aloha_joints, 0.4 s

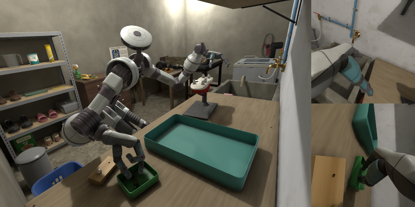R joints 3 45 71 106 81 -71 -84, 426 -845 37, 45 -55 -70, 78 63 1, 11, tips 21 36 153, 23 80 155, 9 55 91. L joints 81 33 -6 113 55 -89 61, 796 208 222, 19 -71 -68, -97 -23 -3, 119, tips 21 13 152, 30 -130 154, 6 -130 154. Torso joints 288. Camera 648 -1241 467, -27 89 -37, 96 25 -8
[1.408, 0.576, -0.113, 1.974, 0.960, -1.546, 1.071, 1.00, 0.021, 0.013, 0.152, 0.030, -0.130, 0.154, 0.006, -0.130, 0.154, 0.056, 0.787, 1.248, 1.843, 1.413, -1.243, -1.464, 0.09, 0.021, 0.036, 0.153, 0.023, 0.080, 0.155, 0.009, 0.055, 0.091, 0.288]

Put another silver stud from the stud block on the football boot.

[1.408, 0.576, -0.113, 1.975, 0.960, -1.546, 1.071, 1.00, 0.021, 0.013, 0.152, 0.030, -0.130, 0.154, 0.006, -0.130, 0.154, 0.061, 0.809, 1.278, 1.883, 1.311, -1.251, -1.149, 0.09, 0.022, 0.036, 0.153, 0.023, 0.080, 0.155, 0.009, 0.055, 0.092, 0.288]
